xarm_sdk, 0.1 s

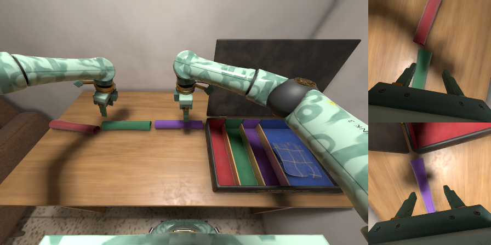R 550 -9 141, 0 -2 -100, -100 2 -1, 68. L 599 368 120, 1 35 -94, 100 -1 0, 66. Base. Head 0 50. Camera 167 0 530, 64 0 -77, 0 -100 0
right.set_servo_cartesian([550.1, -9.4, 141.4, -179.7, -0.9, -90.9])
right.set_gripper_position(527)
left.set_servo_cartesian([599.2, 367.6, 120.4, 179.8, -20.8, 89.4])
left.set_gripper_position(508)
base.move(0.0, 0.0, 0.0)
head.move(-0.1, 50.0)

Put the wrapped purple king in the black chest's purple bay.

right.set_servo_cartesian([564.7, 13.2, 129.7, -180.0, -0.3, -91.4])
left.set_servo_cartesian([599.2, 367.7, 120.2, 179.8, -20.7, 89.4])
base.move(0.0, -0.1, 0.0)
head.move(-0.2, 50.0)
